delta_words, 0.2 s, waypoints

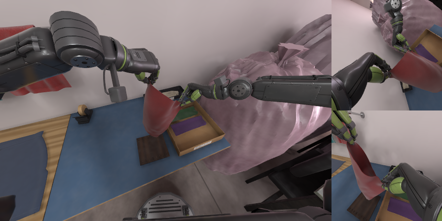R 71 333 368, -63 76 -13, -40 -18 90, 0, tips 16 40 125, 25 50 126, 5 48 126, -10 43 56, -22 41 51. L -60 210 348, -7 85 53, -89 19 -41, 0, tips 16 -44 124, 24 -53 126, 7 -51 125, -10 -43 56, -22 -42 51. Base. Head -3 46. Camera 1424, 0 72 69, 100 0 0

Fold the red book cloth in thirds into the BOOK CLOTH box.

R right 18 up 8 away 8 tipaway 2 tipright 3 open 1t501515495i498494498m500493496r500500500l500500500 L right 10 down 3 away 1 tipnear 1 ccw 7 tipright 2t500489495i498508497m499506497r500500500l501501501 B500500500 E496500
